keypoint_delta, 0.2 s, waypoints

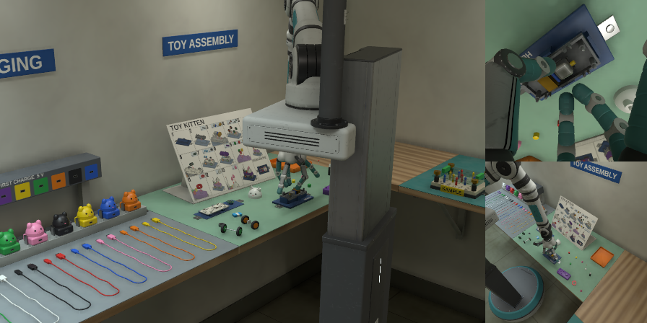R 174 744 2071, -2 100 3, -74 -3 67, 26, tips 0 -31 147, 110 -36 132, 9 12 146, -9 13 147, -112 -36 130. Base. Camera 811, 0 30 95, 100 0 0

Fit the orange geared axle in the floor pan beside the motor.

R501498500502500497496499503t500501500i500500500m500501500r500500500l499500501 B500500500
